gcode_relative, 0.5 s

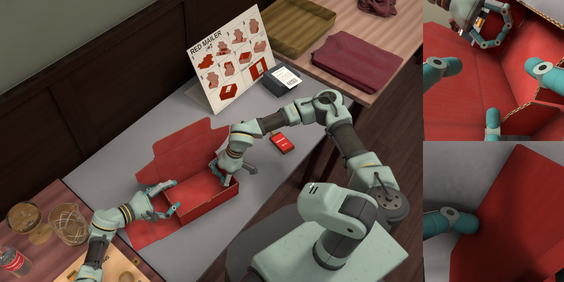R 493 -60 25, 5 26 -96, -1 96 26, 16, tips 0 -25 132, 8 8 126, -8 8 126. L 500 141 108, 8 -96 -25, -85 6 -52, 75, tips 0 45 147, 39 -23 147, -39 -23 147. Base. Camera -65 337 1185, 50 -32 -81, -54 -84 0

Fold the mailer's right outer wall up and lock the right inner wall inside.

T1 G91 G1 X-0.5 Y-5.8 Z1.6 A2.3 B-0.3 C0.1 S0.0
T1 M100 (thumb) 0.0 7.5 -1.6
T1 M100 (index) -5.5 -3.2 -1.9
T1 M100 (middle) 6.2 -3.2 -1.9
T2 G91 G1 X0.1 Y0.4 Z-0.1 A0.0 B0.0 C0.0 S83.3
T2 M100 (middle) 0.1 0.0 -1.0
M100 (base) 0.0 0.3 0.0
